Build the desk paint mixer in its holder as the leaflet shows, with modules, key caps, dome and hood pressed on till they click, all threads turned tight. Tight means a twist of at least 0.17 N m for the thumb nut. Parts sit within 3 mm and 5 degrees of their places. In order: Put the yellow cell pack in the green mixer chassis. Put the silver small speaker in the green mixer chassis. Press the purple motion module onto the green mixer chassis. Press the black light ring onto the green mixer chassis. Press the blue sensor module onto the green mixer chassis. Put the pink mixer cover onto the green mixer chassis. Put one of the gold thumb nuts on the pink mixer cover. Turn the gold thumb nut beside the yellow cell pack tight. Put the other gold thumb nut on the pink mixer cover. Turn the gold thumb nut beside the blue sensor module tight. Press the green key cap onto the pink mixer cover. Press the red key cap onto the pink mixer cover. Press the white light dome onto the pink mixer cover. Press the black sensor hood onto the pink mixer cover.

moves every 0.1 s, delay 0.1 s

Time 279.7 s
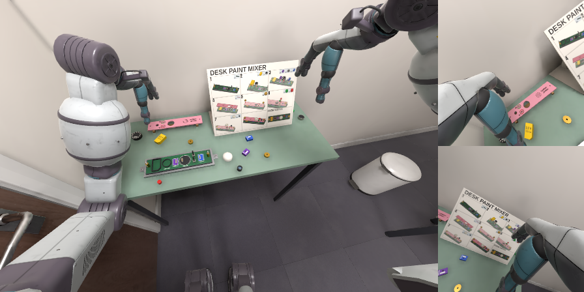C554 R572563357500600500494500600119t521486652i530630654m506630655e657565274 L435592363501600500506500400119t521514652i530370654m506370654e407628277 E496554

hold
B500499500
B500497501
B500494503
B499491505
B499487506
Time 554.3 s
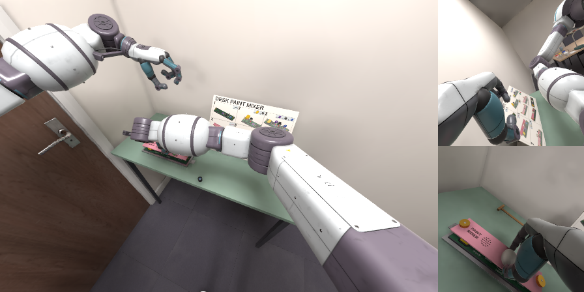C548 R434646382500600499527501596022t521528653i522587654m509555579e537580321 L456565389542591493411542514020t524470633i525413635m509446592e356547306 E509548

hold
hold
hold
hold
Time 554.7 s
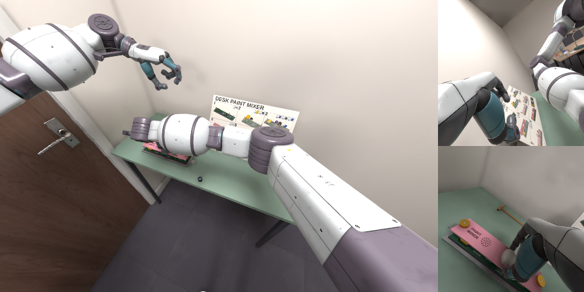C548 R435645382500600499527501596022t521528653i522587654m509555579e537580321 L456565388542591493411542514020t524470633i525413635m509446592e356547305 E509548

Rt502512497i502488498
R500503501t502520495i503481496m500500501
R500505500t502522494i503479495
R500506500t502523495i503478495m500501500
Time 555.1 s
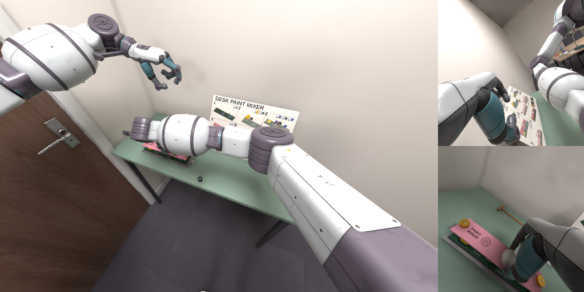C548 R435645382500600499527501596022t521529653i523587654m509555579e537580321 L456565389542591493411542514020t524470633i525413635m509446592e356547305 E509548

R500508500m500500499
R500510501499501499500
R500511501
R500513501
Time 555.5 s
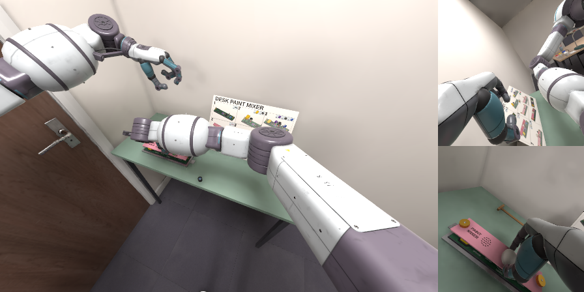C548 R434646382500600499528501596022t521529653i522587654m509556579e536580321 L456565389542591494411542514020t524470633i525413635m509446592e356547306 E509548

R501515500500500500500
R501516500
R499502502500500500500 L499502503
R500502502
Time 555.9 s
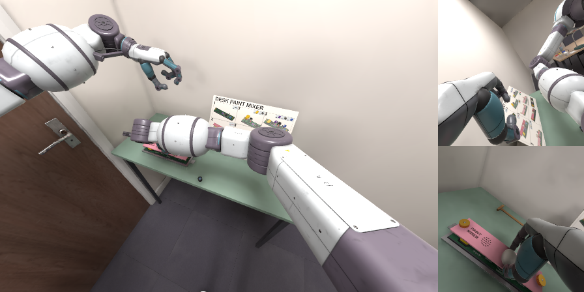C548 R434646383500600500528500596022t521529653i522587654m509556579e536581322 L456565389542591494411542514020t524470633i525413635m509446592e356547306 E509548

R500503502499500500500
hold
hold
hold
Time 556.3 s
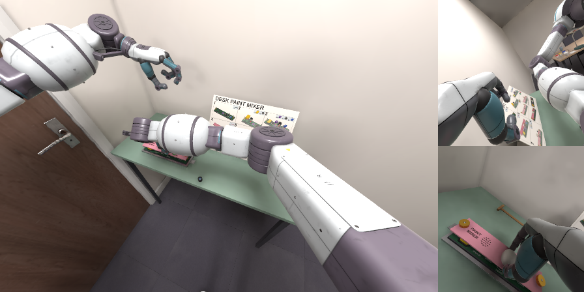C548 R434646382500600499528501596022t521529653i522586655m509556579e536580321 L456565389542591493411542514020t524470633i525413635m509446592e356547305 E509548

R500501500499500500500
R501500500
R501499500
hold
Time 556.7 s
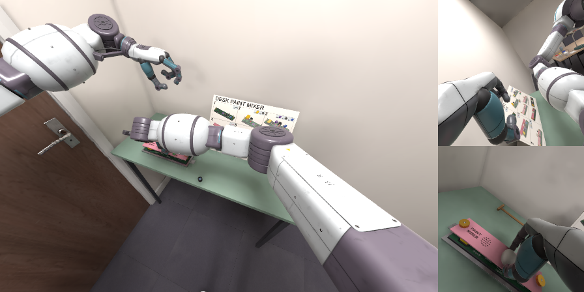C548 R435645382500600499528501596022t521529653i522586655m509556579e537580321 L456565388542591493411542514020t524470633i525413635m509446592e356547305 E509548

R500499500
hold
R500499500
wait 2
R500500500t501511498i502489498
R500501500t500501500i500500501
Rt500499500i500501500
hold
R500501500t500499500i500500499
Ri500501500
Rt500495500i499505500m500500501
Rt501492500i499509500m500499506
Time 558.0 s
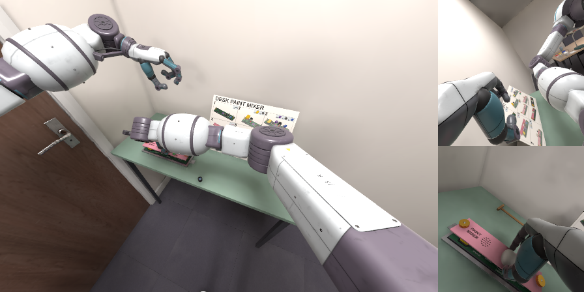C548 R435645382500600499528501596025t521526654i522589655m509556579e537580321 L456565389542591493411542514020t524470633i525413635m509446592e356547305 E509548

Rt500492499m500498509
R500500500t500496500i500503500m500498509
Rm500500508
R500495500t500501500
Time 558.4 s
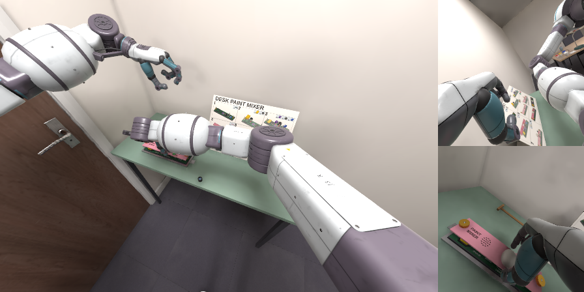C548 R435645382500600499528501596036t521519653i521597655m509553587e537580321 L456565389542591493411542514020t524470633i525413635m509446592e356547305 E509548

R500487499m500501504
R506478494500499500500t500505500i500496500
R516472484500497499500t500508500i500493500
R530474472500496500500t500511500i501490500e542494504
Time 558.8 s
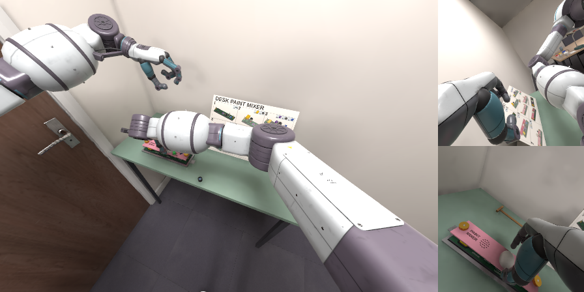C548 R435641381500600499528501596034t521520653i522595655m509554593e538577322 L456565389542591493411542514020t524470633i525413635m509446592e356547305 E509548

R541484461500494500500t500504500i501494500e555492503
R548495454500493500500t500503500i501495500e561487503
R550500452500493499500t500499500e561487500
R550501451499493499500t500506499i500493499m500500499e559495494
